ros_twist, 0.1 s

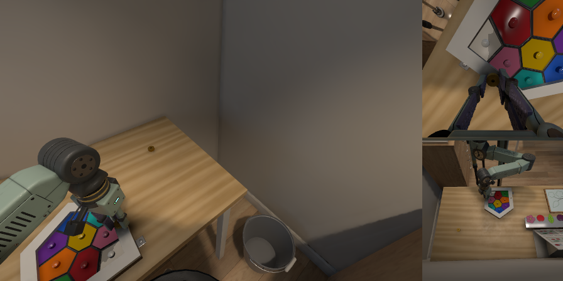R 527 126 49, 0 0 -100, 54 84 0, 23. Base. Camera 234 -31 532, 70 -27 -66, -36 -93 0

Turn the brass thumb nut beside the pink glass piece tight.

twist: {linear: {x: 0.000, y: 0.000, z: 0.000}, angular: {x: 0.01, y: 0.02, z: 0.00}}
gripper: {position: 0.038}
cmd_vel: {linear: {x: 0.000, y: 0.000}, angular: {z: 0.00}}
